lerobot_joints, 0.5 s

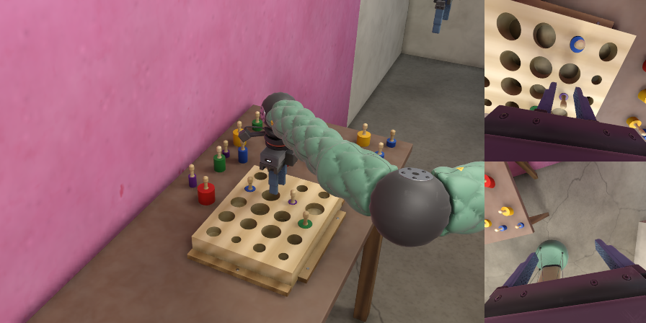R joints 106 59 -83 118 -73 103 -126, 635 -275 318, 0 0 -100, 14 -99 0, 110. L joints 113 62 -120 104 98 -78 46, 750 432 97, 0 0 -100, 14 -99 0, 34. Torso joints 524. Camera 157 1380 942, 49 -66 -57, -81 -59 -1
{"right_j1.pos": 105.5, "right_j2.pos": 58.9, "right_j3.pos": -83.0, "right_j4.pos": 118.5, "right_j5.pos": -73.1, "right_j6.pos": 103.5, "right_j7.pos": -125.8, "right_grip.pos": 100, "left_j1.pos": 112.8, "left_j2.pos": 62.3, "left_j3.pos": -119.7, "left_j4.pos": 104.2, "left_j5.pos": 97.6, "left_j6.pos": -78.3, "left_j7.pos": 46.2, "left_grip.pos": 31, "t1.pos": 524.0}

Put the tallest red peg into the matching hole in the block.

{"right_j1.pos": 105.5, "right_j2.pos": 58.9, "right_j3.pos": -83.0, "right_j4.pos": 118.6, "right_j5.pos": -73.1, "right_j6.pos": 103.4, "right_j7.pos": -125.7, "right_grip.pos": 100, "left_j1.pos": 110.1, "left_j2.pos": 53.4, "left_j3.pos": -118.3, "left_j4.pos": 84.2, "left_j5.pos": 102.9, "left_j6.pos": -79.2, "left_j7.pos": 34.5, "left_grip.pos": 31, "t1.pos": 524.4}
